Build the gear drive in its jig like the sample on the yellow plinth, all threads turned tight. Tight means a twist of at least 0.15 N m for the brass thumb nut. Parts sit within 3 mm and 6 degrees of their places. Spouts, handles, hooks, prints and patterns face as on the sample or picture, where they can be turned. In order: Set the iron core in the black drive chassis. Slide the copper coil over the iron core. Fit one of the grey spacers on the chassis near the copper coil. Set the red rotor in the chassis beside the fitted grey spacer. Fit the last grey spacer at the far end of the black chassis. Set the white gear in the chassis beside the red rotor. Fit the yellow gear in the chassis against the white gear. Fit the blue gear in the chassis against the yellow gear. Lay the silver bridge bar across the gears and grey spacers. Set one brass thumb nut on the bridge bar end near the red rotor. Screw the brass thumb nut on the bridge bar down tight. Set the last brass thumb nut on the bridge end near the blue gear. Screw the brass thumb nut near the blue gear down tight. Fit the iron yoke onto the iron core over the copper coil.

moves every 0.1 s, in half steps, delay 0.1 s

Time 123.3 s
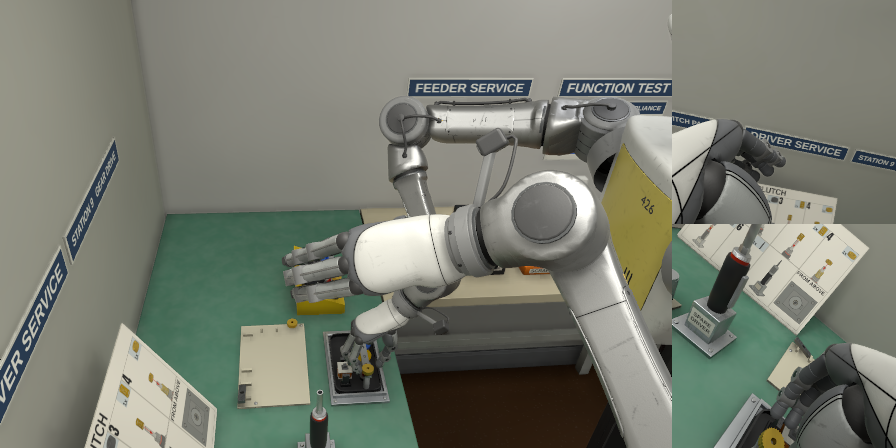C534 R522723448496600499407496463031t515527634i526574635m507574635r489543571e541620529 L503596372468567567591503541103t509510633i525388635m507387635r489387631e583618291

R501498504499390498500e520464554
R501498504496390498500
R501498504497390497500
R501498507499390498500
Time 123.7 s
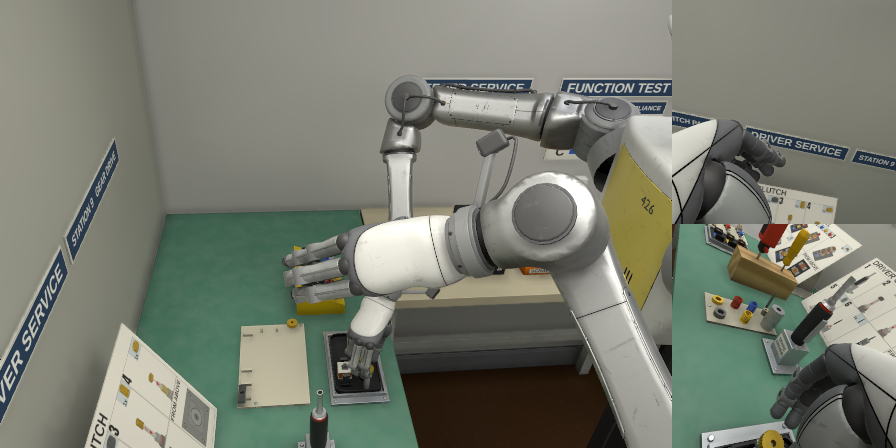C534 R523723448498600497470497405031t515527634i526574635m507574635r489543571e545616537 L503596372468567567591503541103t509510633i525388635m507387635r489387631e583618291

R500498506499390498500
R498498504499390498500
R498498501500390497500
R499498498502390499500
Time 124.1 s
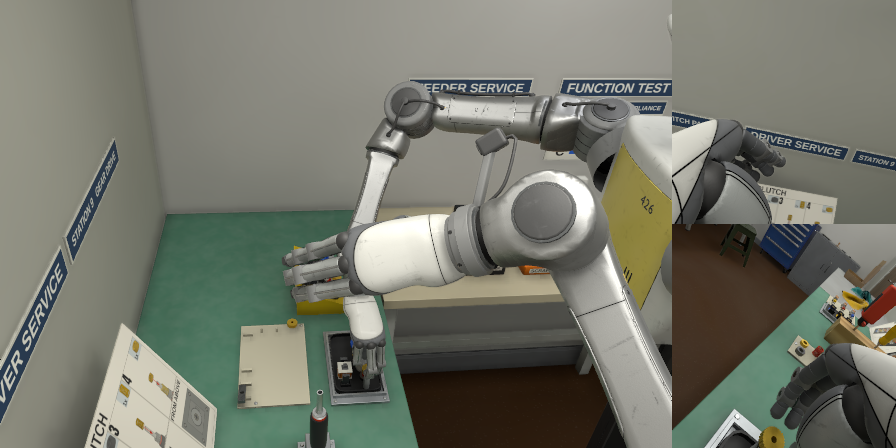C534 R522723449501600497538497408031t515527634i526574635m507574635r489543571e542620531 L503596372468567567591503541103t509510633i525388635m507387635r489387631e583618291

R499498498500390500500
R500498497502390499500
R500500497502392499500
R500502497502400499500
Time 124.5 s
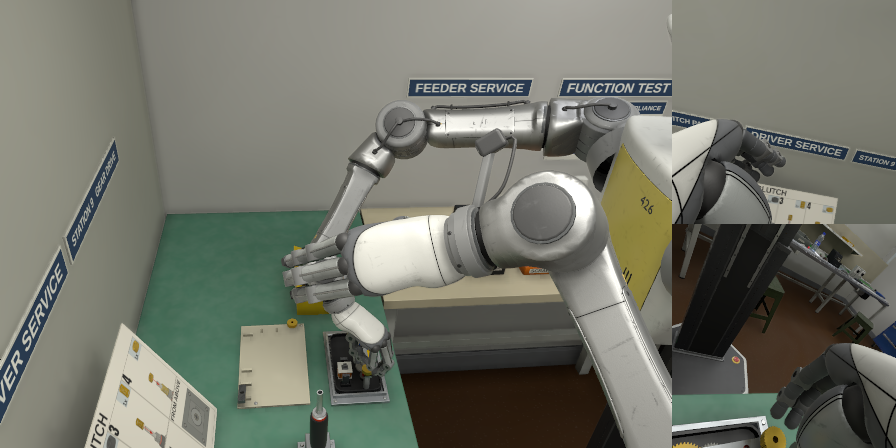C534 R522723449503600498592497461031t515527634i526574635m507574635r489543571e537623510 L503596372468567567591503541103t509510633i525388635m507387635r489387631e583618291

R502512499502430499500
R502516499503460500500t500503500i500497500m500498500
Rt501505500i500495500m500495500
R504502502t501505500i500495500
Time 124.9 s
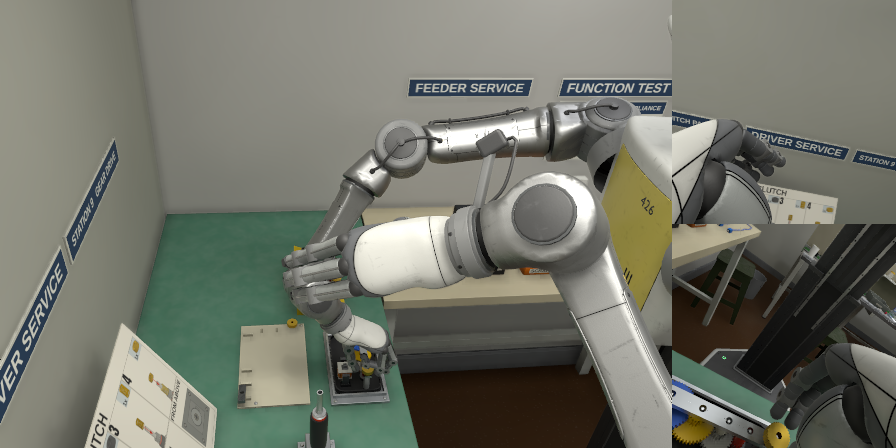C534 R522726448503600500600497495024t515530634i526570635m507571635r489543571e536625499 L503596372468567567591503541103t509510633i525388635m507387635r489387631e583618291

R504498502500500500500t501505500i500495500m500496500
Rt501504500i500495500m500496500
Rt501504500i500496500m500496500
Rt500504499i499498499m500499499
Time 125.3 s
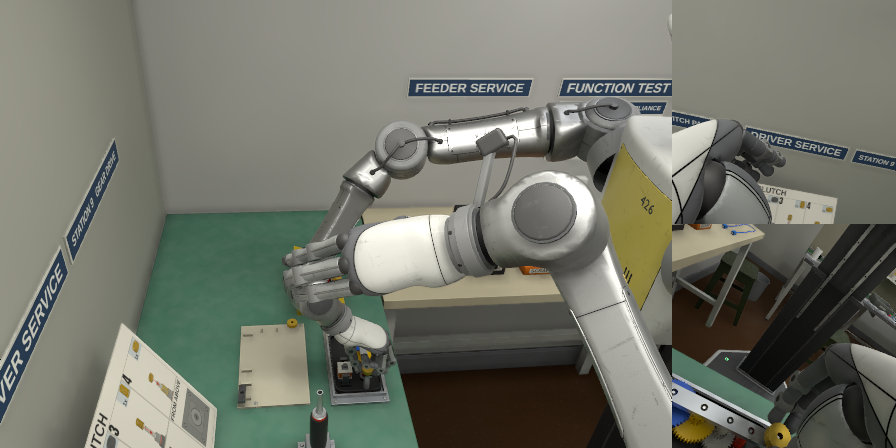C534 R522726448504600500600496496018t516533635i526567636m507568636r489543571e536625499 L503596372468567567591503541103t509510633i525388635m507387635r489387631e583618291

Rt501510497i499496498m499497498r500500497
Rt501515495i499493497m499494497
Rt501515495r500500497
Rt501515496i499492498m500493498r500500497
Rt501514496r500500497
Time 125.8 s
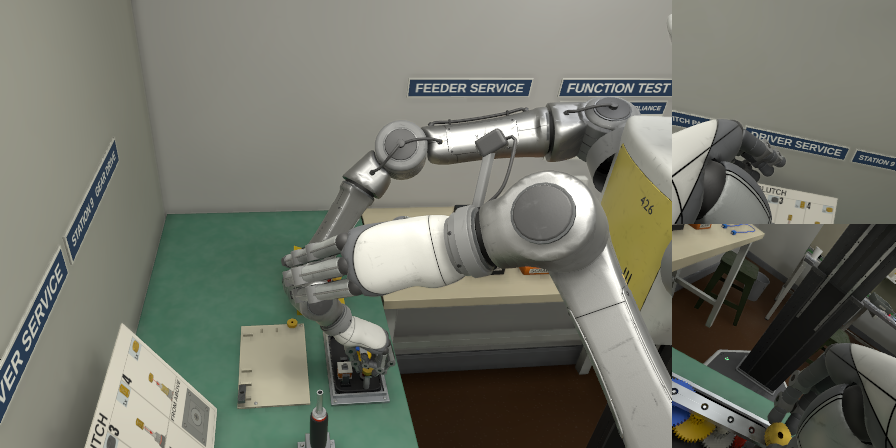C534 R522726448504600500600496496015t516535634i526566635m506567635r489544568e536626499 L503596372468567567591503541103t509510633i525388635m507387635r489387631e583618291

R504498502500506500500t501514496i498492498r500500497
R503500503500526500500t501515495r500501497
R503500503500550500500t501515495r500501497
R501500504498578501500t501515495r500501497
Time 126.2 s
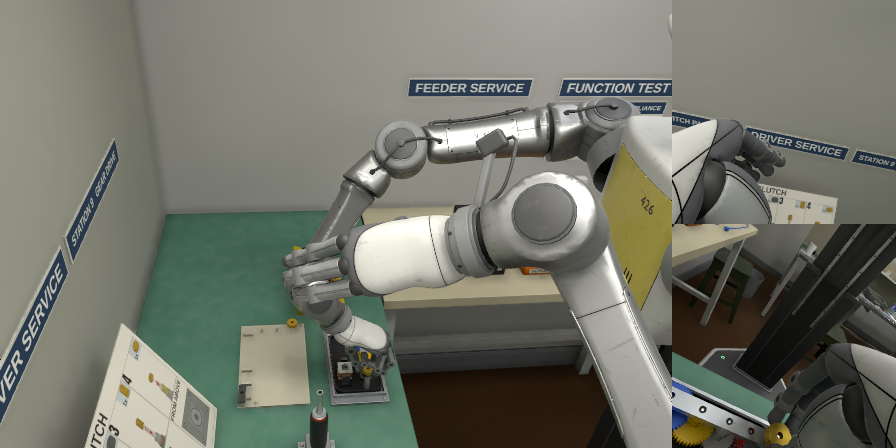C534 R522726448504600500599496483015t516535634i526566635m507567635r489544564e536626504 L503596372468567567591503541103t509510633i525388635m507387635r489387631e583618291

R502500506498598501500t501515495r500501497
R502500506498608501500t501514495
R503500503498610501500t500514495r500501499
R503500503497610500500t500514495r500501499
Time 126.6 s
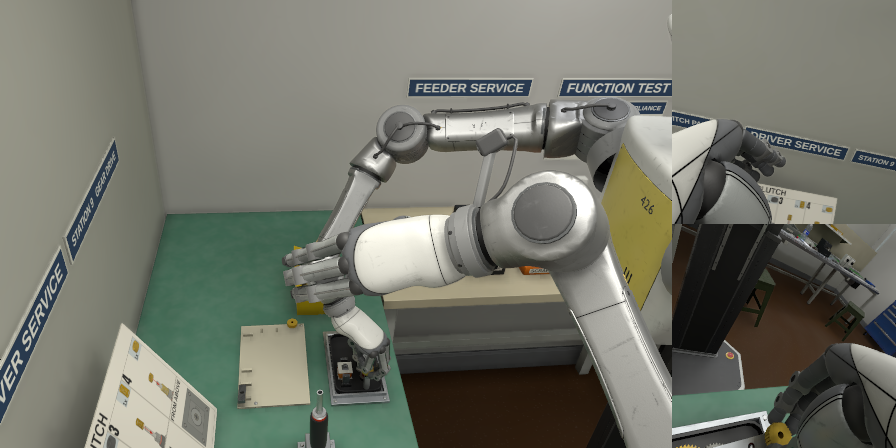C534 R522726448502600498565497424015t516535634i526566635m507567635r489545561e541625525 L503596372468567567591503541103t509510633i525388635m507387635r489387631e583618291

R503500503497610500500t500514496
R503500503498610501500t500514496
R504498502498610501500t500514496
R503498500498608501500t500514496
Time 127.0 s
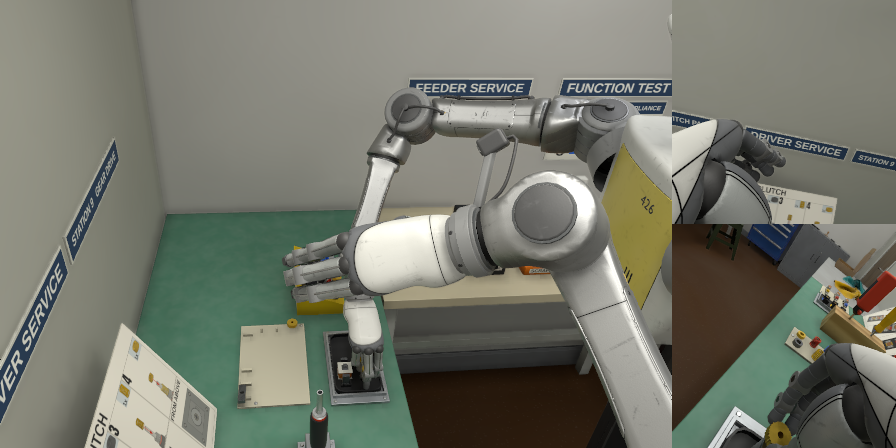C534 R522726448500600497482497402015t516535634i526566635m507567635r489546560e545620537 L503596372468567567591503541103t509510633i525388635m507387635r489387631e583618291

R503500500498608501500t500514496e490488482
R503500500500608503500t500515496
R503500500501610502500t500516495e485526460
R501500502501610502500t500516495
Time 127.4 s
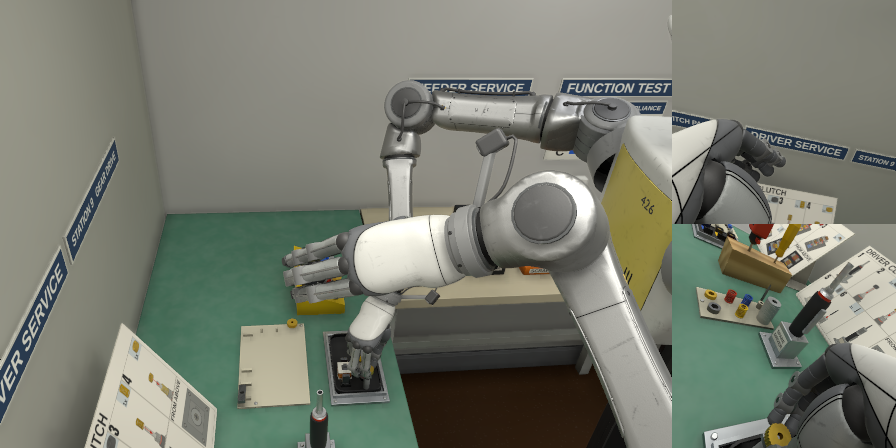C534 R522726448498600497424496435015t516534634i526566635m507566635r489546560e543620533 L503596372468567567591503541103t509510633i525388635m507387635r489387631e583618291

R501500502503608500500t500516495e485554439
R503500500504608502500t500516496e485558426
R503500500504610502500t500515496e490564422
R502500499504610502500t500516495e496568427
